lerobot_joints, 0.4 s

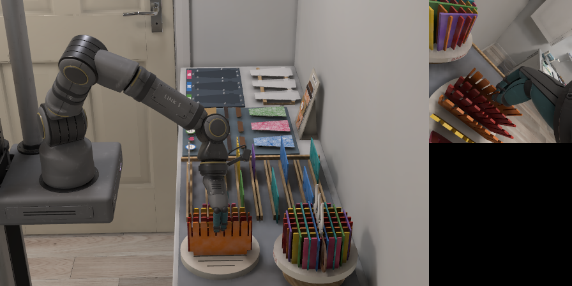R joints 64 32 49 107 -69 60 110, 436 -252 911, 1 6 -100, 0 -100 -6, 0, tips 12 32 104, 18 43 104, 4 43 103. Torso joints 529. Base. Camera 390 -1490 1811, 2 87 -49, 100 -3 0
{"j1.pos": 64.4, "j2.pos": 31.9, "j3.pos": 48.9, "j4.pos": 106.7, "j5.pos": -69.0, "j6.pos": 59.7, "j7.pos": 110.1, "grip.pos": 0, "thumb_x.pos": 12.0, "thumb_y.pos": 32.3, "thumb_z.pos": 104.4, "index_x.pos": 17.7, "index_y.pos": 43.2, "index_z.pos": 104.1, "middle_x.pos": 3.8, "middle_y.pos": 43.2, "middle_z.pos": 103.5, "t1.pos": 528.5, "forward.pos": 0.0, "left.pos": 0.0, "turn_left.pos": 0.0}

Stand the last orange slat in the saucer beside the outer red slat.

{"j1.pos": 63.6, "j2.pos": 32.7, "j3.pos": 48.1, "j4.pos": 107.0, "j5.pos": -70.1, "j6.pos": 59.3, "j7.pos": 111.4, "grip.pos": 0, "thumb_x.pos": 12.6, "thumb_y.pos": 42.8, "thumb_z.pos": 100.9, "index_x.pos": 17.2, "index_y.pos": 36.5, "index_z.pos": 101.2, "middle_x.pos": 4.0, "middle_y.pos": 38.3, "middle_z.pos": 100.7, "t1.pos": 528.5, "forward.pos": 0.0, "left.pos": 0.0, "turn_left.pos": 0.0}
